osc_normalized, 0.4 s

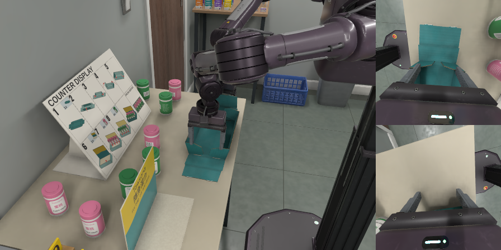R 438 -183 23, 2 -1 -100, -99 16 -2, 90. L 435 140 67, 0 0 -100, 100 -3 0, 90. Base. Camera 295 965 712, 20 -80 -57, -97 -24 0

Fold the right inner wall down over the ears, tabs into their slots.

[0.001, -0.002, -0.001, 0.000, 0.000, 0.000, -0.64, 0.001, -0.002, -0.038, -0.001, -0.002, -0.001, 0.06, 0.000, 0.000, 0.000]
